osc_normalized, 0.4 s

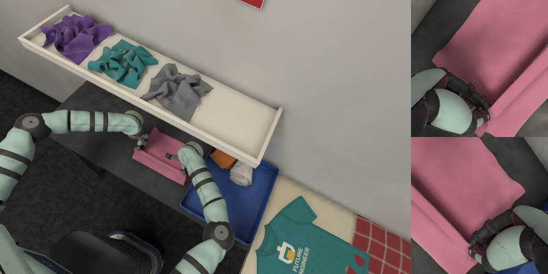R 557 -101 845, -55 -3 -83, 83 4 -55, 0, tips 13 41 101, 20 47 105, 3 45 104. L 555 125 847, -55 2 -84, -84 4 55, 0, tips 12 -40 101, 19 -46 105, 3 -46 105. Base. Camera 292 -223 1776, 45 12 -89, 46 -88 12

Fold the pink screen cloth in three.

[0.076, 0.001, -0.092, -0.009, 0.084, -0.002, 1.00, 0.000, 0.000, 0.000, 0.000, 0.000, 0.000, 0.000, 0.000, 0.000, 0.079, 0.001, -0.090, 0.005, 0.087, 0.001, 1.00, 0.000, 0.000, 0.000, 0.000, 0.000, 0.000, 0.000, 0.000, 0.000, 0.000, 0.000, 0.000]
